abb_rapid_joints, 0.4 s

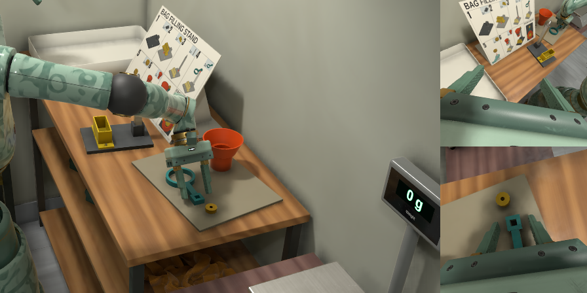R joints 91 19 -119 69 102 -102 -7, 564 -265 33, 7 -57 -82, -99 -14 1, 55. L joints -49 52 83 125 145 -94 165, 309 447 308, 59 -50 -63, -67 -74 -4, 110. Torso joints 308. Camera 103 -1533 1003, 32 79 -52, 94 -33 8
T_ROB_R: MoveAbsJ [90.9,19.1,-118.9,69.5,101.6,-102.0,-7.3], vmax, fine, tool0;
T_ROB_R: g_MoveTo 55.5;
T_ROB_L: MoveAbsJ [-48.7,51.6,83.3,124.6,145.5,-93.6,165.5], vmax, fine, tool0;
T_ROB_L: g_MoveTo 110.0;
Set_torso [307.5];

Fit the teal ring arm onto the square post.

T_ROB_R: MoveAbsJ [89.9,19.7,-118.8,68.4,100.1,-100.7,-8.7], vmax, fine, tool0;
